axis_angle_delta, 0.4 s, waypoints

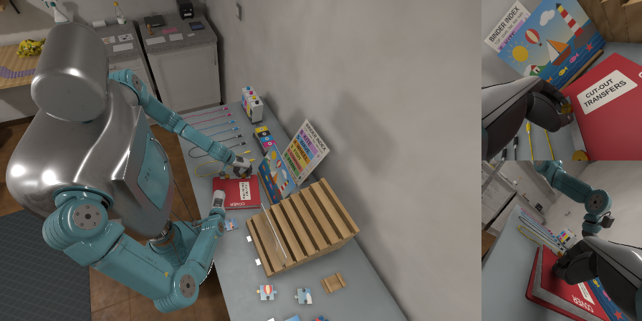R 324 54 38, 12 50 -86, 19 84 51, 0, tips 15 47 122, 24 52 126, 6 49 125. L 434 170 44, 1 0 -100, -99 -15 -1, 16, tips 18 -33 123, 23 -68 125, 6 -60 124. Base. Camera 362 -462 1020, 6 59 -80, 100 -8 1

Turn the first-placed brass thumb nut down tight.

right position: 0.0 0.0 -0.1; rotation: 0.05 0.92 0.39 0.1; thumb: 0.1 -0.1 0.0; index: -0.1 -0.5 -0.2; middle: 0.0 -0.1 -0.1
left position: 0.0 -0.2 0.0; rotation: -0.02 0.02 1.00 14.2; gripper: 2.2; thumb: 0.1 0.3 0.0; index: 0.0 -0.4 0.0; middle: 0.0 -0.3 0.0
base: 0.0 0.0 0.0
